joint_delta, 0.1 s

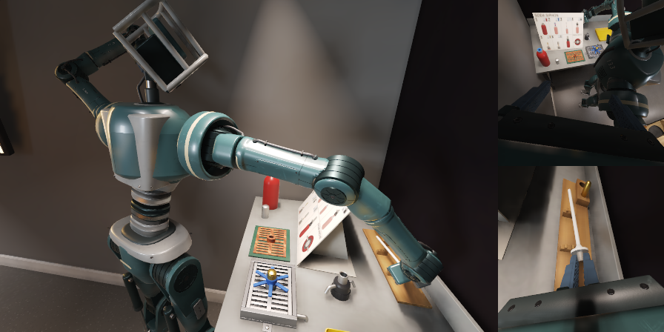R joints 72 87 -133 52 32 40 -157, 355 -724 66, 76 1 -65, 45 -73 51, 10. L joints 17 122 28 100 -7 97 -50, 239 242 617, 1 -67 -74, -100 1 -2, 110. Torso joints 501. Base. Camera -394 -625 573, 79 52 -31, 56 -83 4

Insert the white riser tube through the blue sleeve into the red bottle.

R555535548515375510541490 L499500500500500500500500 B500500500
